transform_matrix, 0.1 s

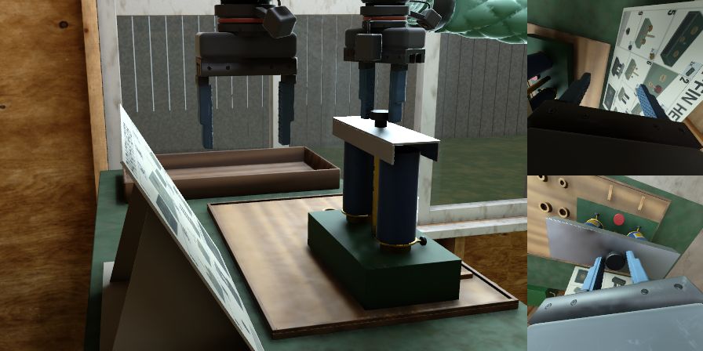R 698 304 257, 0 0 -100, -80 60 0, 39. L 854 513 255, 1 0 -100, 91 42 1, 83. Camera 690 1215 388, 19 -95 -24, -98 -20 -1
right matrix: -0.600 -0.800 -0.001 0.698 -0.800 0.600 0.003 0.304 -0.002 0.002 -1.000 0.257; gripper: 0.039
left matrix: -0.421 0.907 0.005 0.854 0.907 0.421 0.004 0.513 0.001 0.006 -1.000 0.255; gripper: 0.083

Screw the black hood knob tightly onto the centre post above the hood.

right matrix: -0.602 -0.799 -0.001 0.698 -0.799 0.602 0.003 0.303 -0.002 0.002 -1.000 0.256; gripper: 0.020
left matrix: -0.421 0.907 0.005 0.854 0.907 0.421 0.003 0.513 0.001 0.006 -1.000 0.255
